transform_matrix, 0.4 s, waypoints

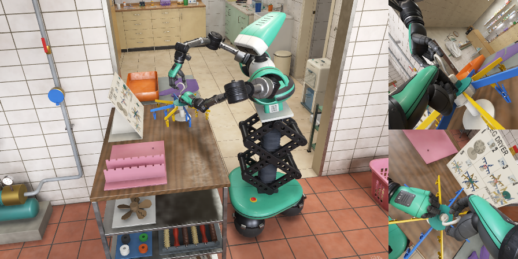R 534 -15 216, -31 -16 -94, 84 42 -35, 30, tips 15 24 124, 23 69 125, 6 70 125, -10 40 66, -21 39 59. L 512 11 114, 44 -57 -69, -42 55 -72, 0, tips 21 -44 80, 17 -47 124, 6 -44 74, -10 -40 66, -22 -39 60. Base. Camera 426 1740 907, 2 -87 -49, -100 0 -4
right matrix: -0.446 0.839 -0.312 0.534 0.895 0.416 -0.161 -0.015 -0.006 -0.351 -0.936 0.216; gripper: 0.030; thumb: 0.015 0.024 0.124; index: 0.023 0.069 0.125; middle: 0.006 0.070 0.125; ring: -0.010 0.040 0.066; little: -0.021 0.039 0.059
left matrix: -0.792 -0.424 0.439 0.512 -0.611 0.549 -0.571 0.011 0.001 -0.720 -0.693 0.114; gripper: 0.000; thumb: 0.021 -0.044 0.080; index: 0.017 -0.047 0.124; middle: 0.006 -0.044 0.074; ring: -0.010 -0.040 0.066; little: -0.022 -0.039 0.060
base: 0.000 0.000 0.000

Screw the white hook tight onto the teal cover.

right matrix: 0.436 0.845 -0.309 0.539 0.900 -0.412 0.142 -0.016 -0.007 -0.340 -0.940 0.216; gripper: 0.029; thumb: 0.016 0.025 0.124; middle: 0.006 0.068 0.125; ring: -0.010 0.040 0.067
left matrix: -0.792 -0.429 0.434 0.512 -0.610 0.553 -0.568 0.011 0.004 -0.714 -0.700 0.109; index: 0.017 -0.040 0.121; middle: 0.006 -0.043 0.074
